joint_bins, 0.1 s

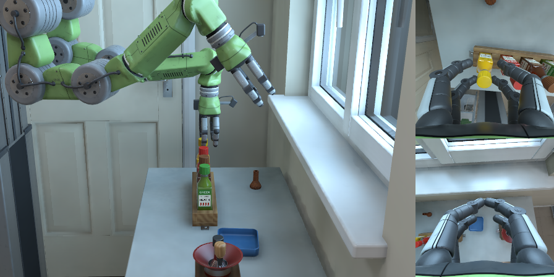R joints 14 -3 85 53 49 -120 120, 629 -300 437, 61 0 -79, 0 -100 0, 0, tips 18 -6 146, 18 7 145, -18 24 146, -18 -24 146. L joints -6 -18 86 29 41 -121 144, 505 150 172, 0 0 -100, 12 -99 0, 42, tips 18 29 146, 18 -29 147, -18 -21 149, -18 20 149. Torso joints 802. Base. Camera 504 -1448 719, 0 95 -32, 100 0 1

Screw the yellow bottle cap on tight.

128 128 128 128 128 128 128 0 128 128 128 128 128 128 128 128 128 128 128 128 127 128 124 133 130 125 88 87 128 128 128 128 128 128 128 128 128 128 128 128 128 128 128 128
